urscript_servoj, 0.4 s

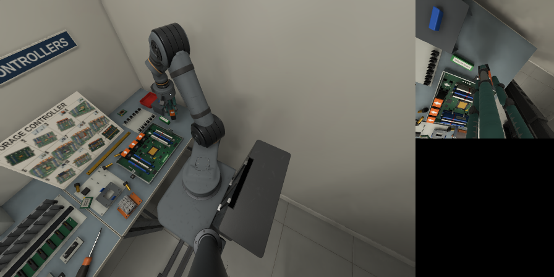R joints 69 -46 29 108 -13 50 -18, 444 -284 103, 0 0 -100, -31 -95 0, 36. Torso joints 791. Base. Camera -28 109 752, 25 -44 -86, -87 -49 0
servoj([1.2033, -0.8060, 0.5136, 1.8764, -0.2305, 0.8784, -0.3094])
rq_move(184)
set_torso([0.791])
set_base([0.000, 0.000, 0.0000])

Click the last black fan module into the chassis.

servoj([0.9896, -0.8112, 0.5149, 1.8541, -0.2310, 0.9077, 0.3373])
rq_move(200)
